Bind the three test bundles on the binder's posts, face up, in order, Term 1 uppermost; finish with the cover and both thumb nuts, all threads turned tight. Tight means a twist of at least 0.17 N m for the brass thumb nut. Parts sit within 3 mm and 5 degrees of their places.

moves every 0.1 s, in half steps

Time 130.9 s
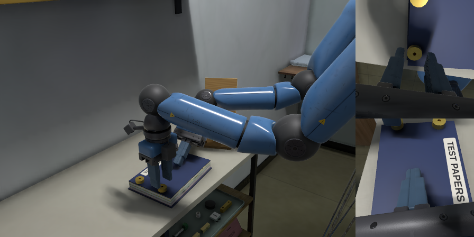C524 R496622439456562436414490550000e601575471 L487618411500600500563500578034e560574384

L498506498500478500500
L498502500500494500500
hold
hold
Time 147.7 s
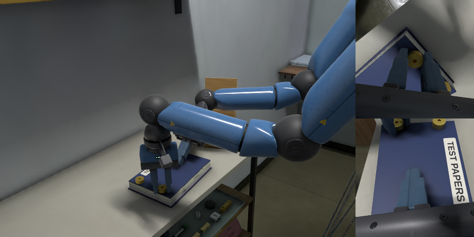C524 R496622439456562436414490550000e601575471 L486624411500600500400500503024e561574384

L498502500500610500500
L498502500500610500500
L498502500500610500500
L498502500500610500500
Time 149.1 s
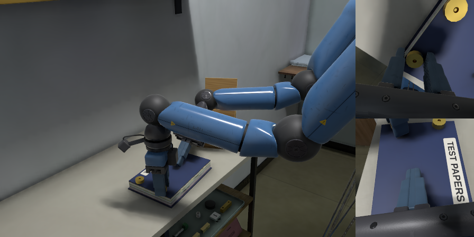C524 R496622439456562436414490550000e601575471 L487624411500600500519500598032e561574384

hold
hold
L498500500500454500500
L498500500500408500500
L498500500500392500500
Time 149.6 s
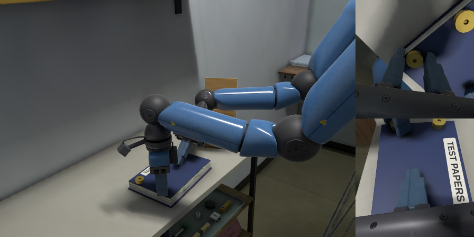C524 R496622439456562436414490550000e601575471 L486624411500600500484500599032e561574384

L498502500500390500500
L498502500500390500500
L500500500500390500500
L500500500500390500500
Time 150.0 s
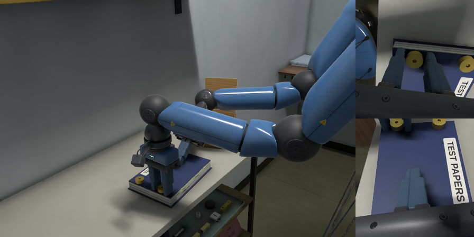C524 R496622439456562436414490550000e601575471 L486624411500600500416500554032e561574384

L498502500500390500500
L498502500500390500500
L498500500500390500500
L500500500500390500500
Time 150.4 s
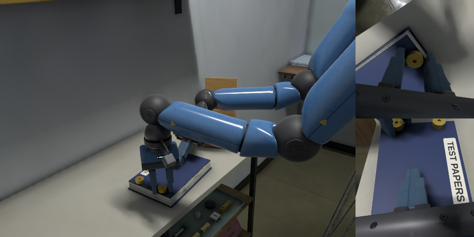C524 R496622439456562436414490550000e601575471 L486624411500600500403500474032e561574384

L500500500500392500500
L498502500500392500500
L498502500500390500500
L498500500500390500500
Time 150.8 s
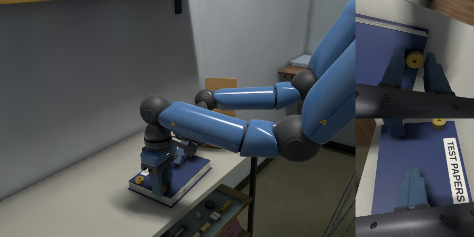C524 R496622439456562436414490550000e601575471 L486624411500600500454500411032e561574384

L498500500500390500500
L498502500502390500500
L500502500502390500500
L500500500500390500500
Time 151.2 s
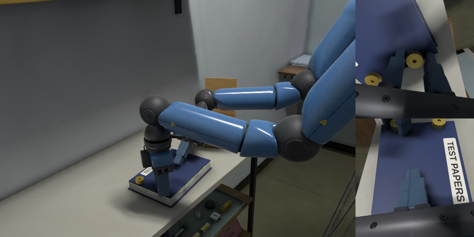C524 R496622439456562436414490550000e601575471 L487624411500600500535500406032e561574384

L498500500500390500500
L498500500500392500500
L498502500500390500500
L498502500500390500500
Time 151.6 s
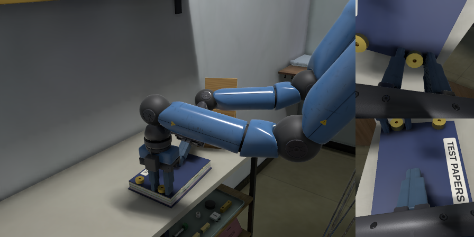C524 R496622439456562436414490550000e601575471 L486624411500600500593500464032e561574384

L500500500500390500500
L500500500500390500500
L498502500500390500468
L498502500500392500500
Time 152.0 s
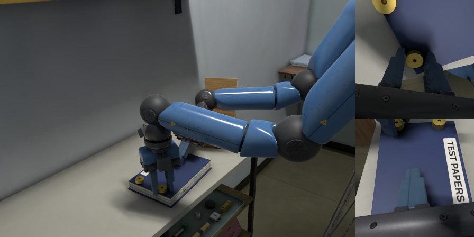C524 R496622439456562436414490550000e601575471 L487624411500600500589500545032e561574384

L498500500500398500500
L498500500500428500500
L498500500500468500500
L498500500500530500500
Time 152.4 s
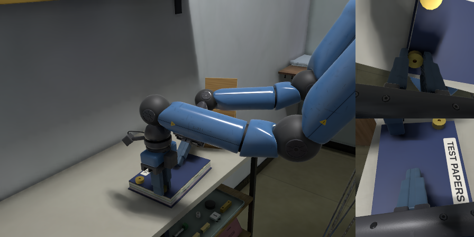C524 R496622439456562436414490550000e601575471 L487624411500600500554500584022e561574384

L498500500500584500500
L498500500500606500500
L498500500500610500500
L498500500500610500500
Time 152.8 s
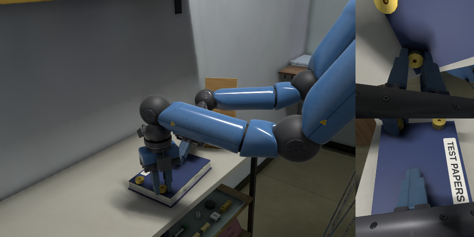C524 R496622439456562436414490550000e601575471 L486624411500600500596500528022e561574384

L498500500500610500500
L498500500500610500500
L500500500500610500500
L500500500500610500500
